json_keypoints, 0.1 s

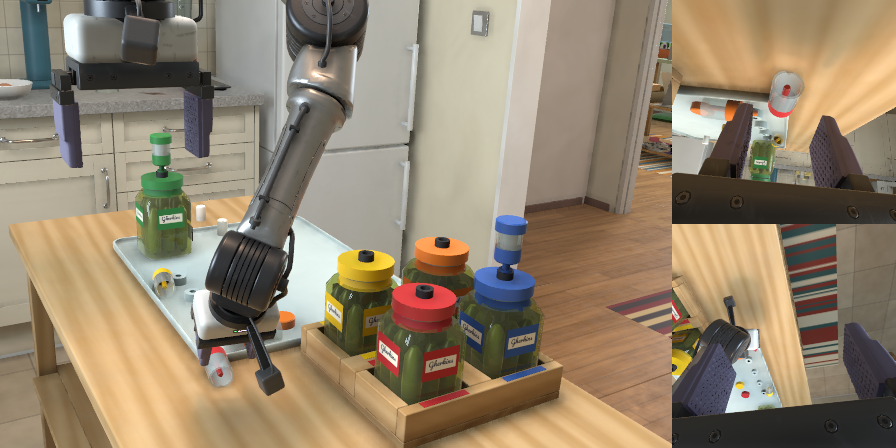R 517 10 1190, 0 0 -100, 0 -100 0, 94. L 327 161 876, -57 8 -82, -14 -99 0, 51. Base. Camera 1127 -144 1330, -82 47 -32, 49 87 4
{"right": {"points": [517.4, 9.7, 1310.2, 517.5, 66.6, 1190.1, 517.5, -47.4, 1190.2]}, "left": {"points": [395.3, 152.0, 974.6, 322.5, 125.9, 876.2, 332.3, 196.6, 876.0]}, "base": [0.0, 0.0, 0.000]}

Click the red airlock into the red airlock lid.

{"right": {"points": [517.5, 9.8, 1310.2, 517.6, 66.7, 1190.2, 517.5, -47.3, 1190.3]}, "left": {"points": [386.7, 152.8, 968.7, 314.1, 126.7, 870.1, 323.8, 197.4, 870.1]}, "base": [0.0, 0.1, 0.000]}
